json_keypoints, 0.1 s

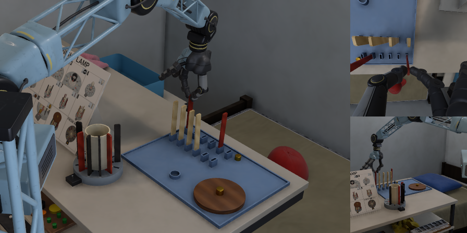R 871 -409 172, 6 6 -100, 71 70 8, 2, tips 0 -14 176, 30 124 157, 0 11 179, -30 121 161. Base. Camera -799 -397 1053, 86 2 -51, 5 -100 5
{"arm": {"points": [864.6, -416.3, 292.0, 863.5, -416.6, 171.5, 879.4, -401.1, 173.3], "thumb": [0.0, -14.2, 176.2], "index": [30.3, 124.4, 157.2], "middle": [0.0, 11.4, 178.8], "ring": [-30.3, 120.5, 160.7]}, "base": [0.0, 0.0, 0.000]}

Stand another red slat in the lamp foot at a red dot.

{"arm": {"points": [864.6, -416.3, 291.6, 864.4, -415.8, 171.1, 878.6, -401.9, 172.8], "thumb": [0.0, -1.6, 170.1], "index": [30.3, 117.2, 163.4], "middle": [0.0, -9.7, 167.7], "ring": [-30.3, 115.8, 164.9]}}
